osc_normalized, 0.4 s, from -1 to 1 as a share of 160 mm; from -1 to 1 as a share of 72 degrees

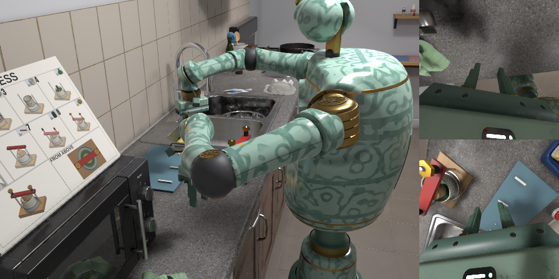R 485 -188 185, -1 0 -100, 78 63 0, 38. L 381 177 129, 2 1 -100, -47 -88 -2, 38. Base. Camera 128 1126 726, 20 -90 -39, -98 -21 -4

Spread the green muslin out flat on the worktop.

[0.000, 0.000, 0.000, 0.000, 0.000, 0.000, 0.31, -0.044, 0.282, -0.014, -0.007, 0.003, 0.199, 0.25, 0.000, 0.000, 0.000]
